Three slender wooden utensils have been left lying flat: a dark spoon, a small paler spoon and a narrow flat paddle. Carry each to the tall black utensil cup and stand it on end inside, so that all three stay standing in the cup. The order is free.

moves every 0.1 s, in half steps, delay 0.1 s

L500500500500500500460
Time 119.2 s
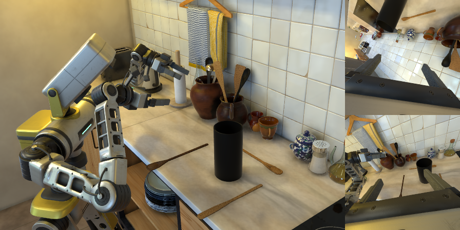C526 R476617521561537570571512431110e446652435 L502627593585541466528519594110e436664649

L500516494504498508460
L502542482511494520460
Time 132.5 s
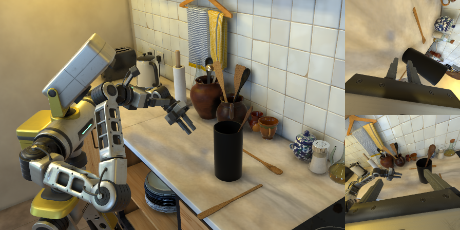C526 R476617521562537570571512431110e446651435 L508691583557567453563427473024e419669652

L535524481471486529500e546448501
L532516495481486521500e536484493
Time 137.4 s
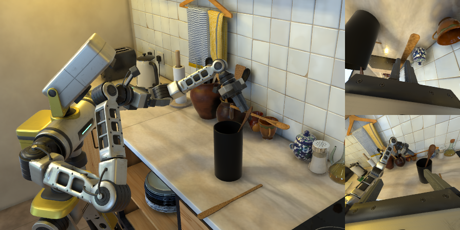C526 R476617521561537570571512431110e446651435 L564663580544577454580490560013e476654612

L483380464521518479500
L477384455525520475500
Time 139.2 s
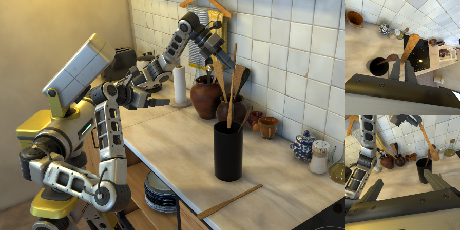C526 R476617521561537570571512431110e446651435 L545605546567570477521452415013e477620595

L491498482542540483500e496488500
L490498484538538485500e496488502
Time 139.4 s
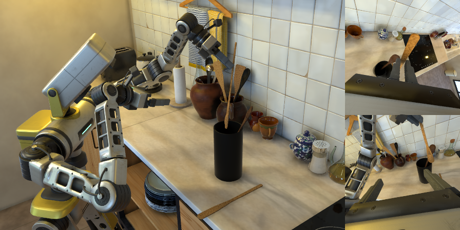C526 R476617521561537570571512431110e446651435 L543604543568570478501469405013e476620594

L492500486534534487500
L494500488526526491500
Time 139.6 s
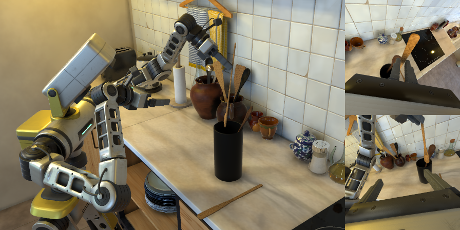C526 R476617521561537570571512431110e446652435 L542604541569569478485484402013e476618595

L496500492518516495500
hold
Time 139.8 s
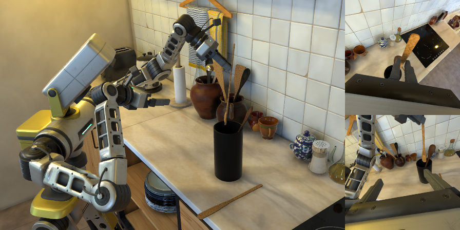C526 R476617521561537570571512431110e446652435 L542604540570569478474496403013e476618594

L498500500502502498500
hold
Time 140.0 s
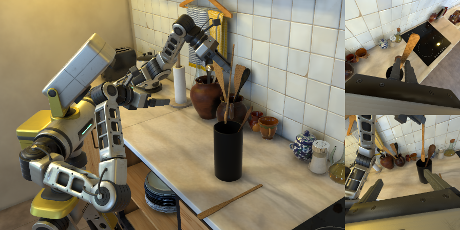C526 R476617521561537570571512431110e446651435 L542604540570569479471500404013e476618594

hold
L500522498
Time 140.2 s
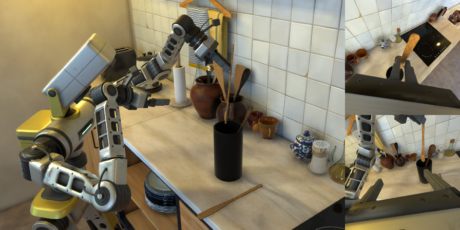C526 R476617521561537570571512431110e446651435 L541604540570568479471500404013e476618594

L498548496500500502500
L498572496
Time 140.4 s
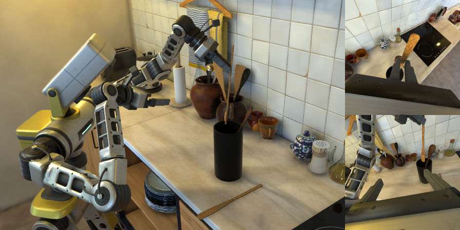C526 R476617521561537570571512431110e446651435 L541606539570568479471500404013e476619595

L496586496
L496598496500500502500e507556532
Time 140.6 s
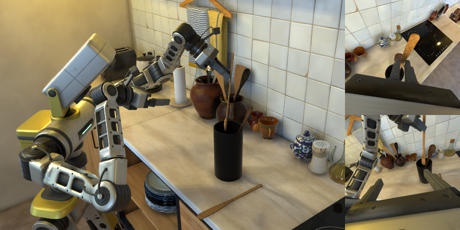C526 R476617521561537570571512431110e446652435 L541611539570569479471500404013e477624598

L500604496500498504500e503552530
L504602498498498506500
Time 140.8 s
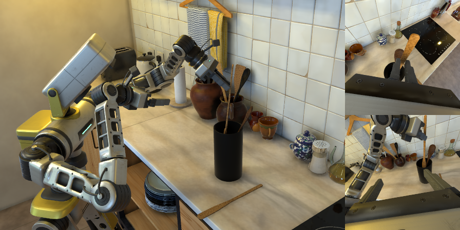C526 R476617521561537570571512431110e446651435 L541624539569569479471500404013e478631602

L506598502498498506500
L506592504498496506500
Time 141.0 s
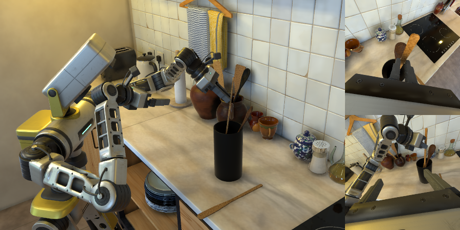C526 R476617521561537570571512431110e446651435 L541633538569570479472499404013e478637605

L508586504498496506500
L508572504500496506500
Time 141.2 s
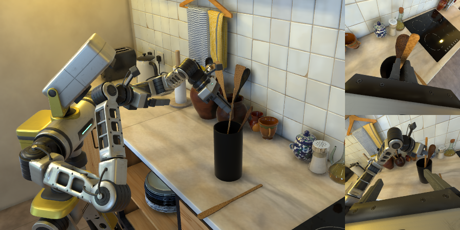C526 R476617521561537570571512431110e446652435 L542646539567571479473497404013e478643607

L506560502500498504500
L502544502
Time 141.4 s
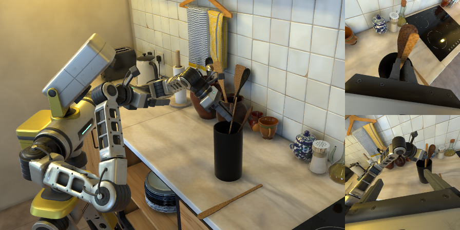C526 R476617521561537570571512431110e446652435 L543655539566573480475496403013e478647608

L500530502
L500516500
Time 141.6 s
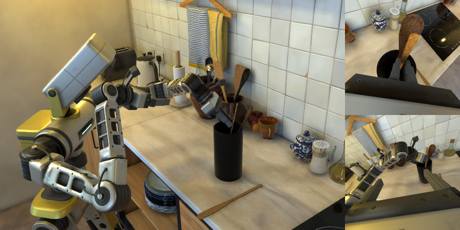C526 R476617521561537570571512431110e446652435 L543660539565573480475496403013e477649609

hold
hold
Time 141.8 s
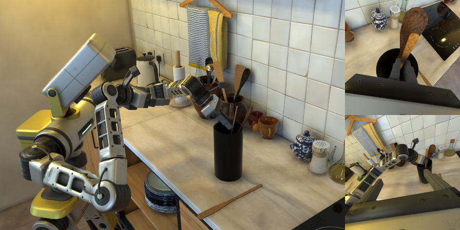C526 R476617521561537570571512431110e446651435 L543662539565573480475496403013e477651609

hold
L500498500500500502511
hold
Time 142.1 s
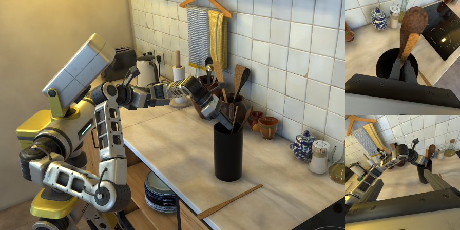C526 R476617521561537570571512431110e446651435 L543662539565573480475496403013e477651609

hold
hold
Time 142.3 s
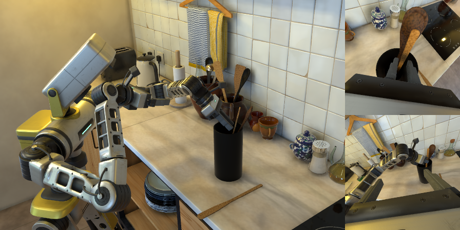C526 R476617521561537570571512431110e446651435 L543662539565574480475496403024e477650609

hold
hold
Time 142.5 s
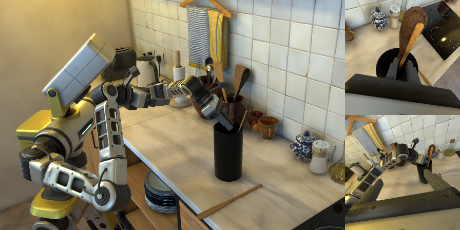C526 R476617521561537570571512431110e446651435 L543662539565574480475496403024e477650609

R512522492494500504460 L482480505
R526548485490502508460 L464460513e494480518
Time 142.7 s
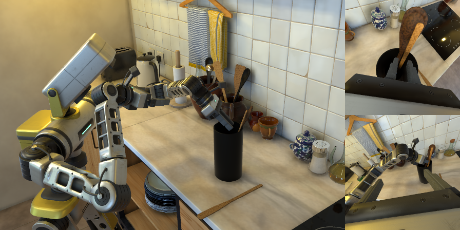C526 R476617521561537570571512431110e446651435 L543662539565574480475496403024e477650609

R539570479486504510463 L449444527e489470530
R549586475482506511500 L443438542
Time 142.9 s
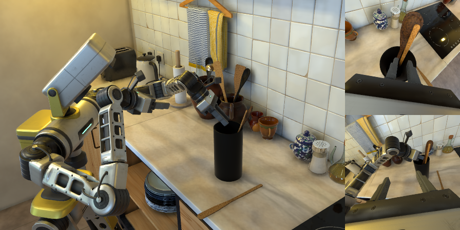C526 R479622519561541568571511430070e445654434 L539657541565573480475496403024e477648611

R553594471482506511500 L444442566500502502500
R553596469484506512500 L450450587502504504500
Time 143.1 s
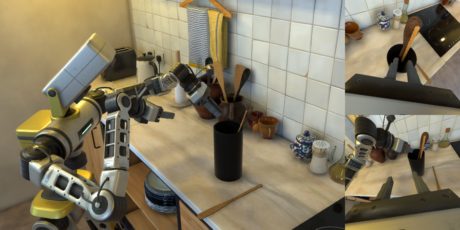C526 R486634515560550562568509427052e444658433 L531649547565573480475496403024e475645615

R553596469484506512500 L455458599502506504500
R553596469484506512500 L459464605502506504500
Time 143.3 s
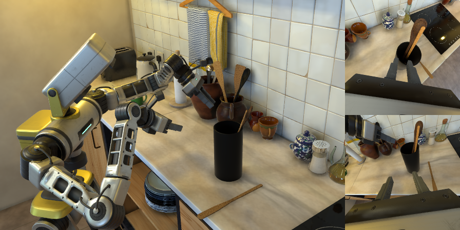C526 R492645512559556558566507425052e442662431 L526644557564574479473496404024e471643622

R551594469486508512500 L465474599502506504500
R549592469486508512500 L474480585502504504500
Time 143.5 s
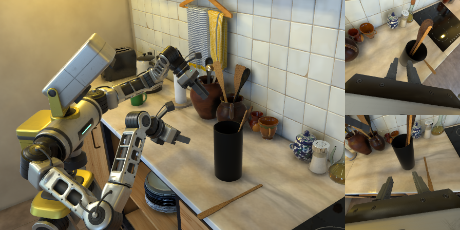C526 R498655509558562553564506424052e440665430 L521640568562575478471496404024e465643630

R549590471486508512500 L482486564500502504500
R549590471488508510500 L489490542500502504500
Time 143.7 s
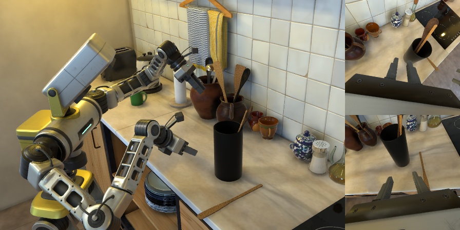C526 R503665505556568548562504421052e439668430 L519638577561576478470496405024e459643636

R549588471490506510500 L493494520
R547586471490506510500 L498498506
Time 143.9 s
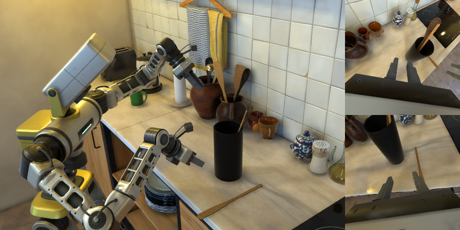C526 R507673503555571544560503420052e438671430 L518637580560576477469495405024e456643639

R545584473490508510500
R545584473490508510500
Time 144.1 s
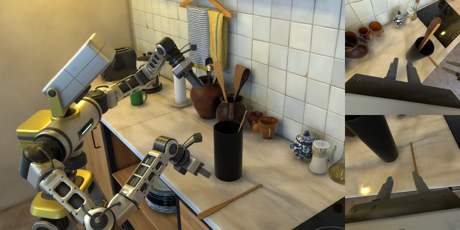C526 R514685499553575539558502418052e438673431 L518637581560577477469496405024e456643639

R543578473490506508500
R537570477492506506500
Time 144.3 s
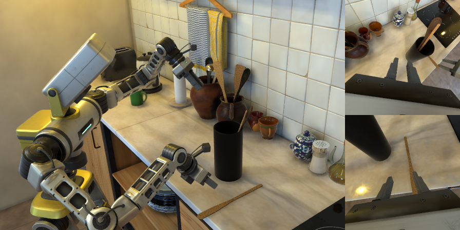C526 R519694496551579535555501417052e438675433 L518637581560577477469496405024e456643639

R526552483496504506500
R518534489498504504500
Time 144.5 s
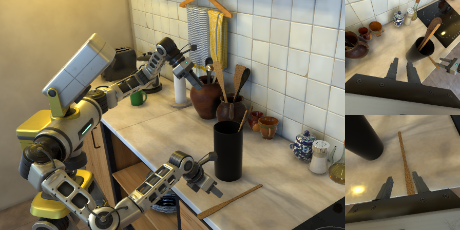C526 R522700494550581532554500416052e439676435 L518637581560577477469496405024e456643639

R510516494498502502500
hold
